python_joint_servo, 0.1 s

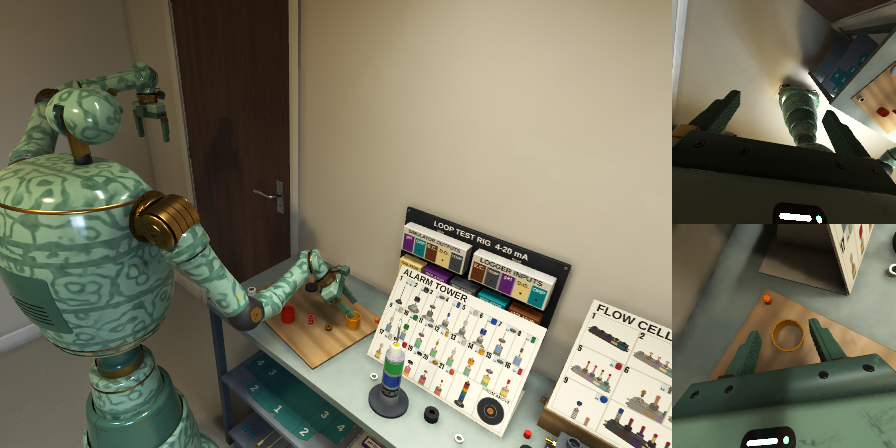R joints 14 24 6 85 14 -97 -83, 442 -556 82, 18 -64 -75, -96 -27 0, 64. L joints 130 37 -111 71 160 -126 75, 518 287 507, 0 0 -100, 0 -100 0, 110. Torso joints 420. Base. Camera -561 -900 943, 82 34 -46, 40 -91 4
right.servo_j([0.237, 0.425, 0.100, 1.479, 0.242, -1.690, -1.450])
right.gripper.move(0.064)
left.servo_j([2.264, 0.651, -1.939, 1.243, 2.794, -2.195, 1.318])
left.gripper.move(0.110)
torso.move(0.420)
base.move(0.000, 0.000, 0.000)

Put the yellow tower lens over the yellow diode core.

right.servo_j([0.238, 0.431, 0.094, 1.460, 0.239, -1.669, -1.449])
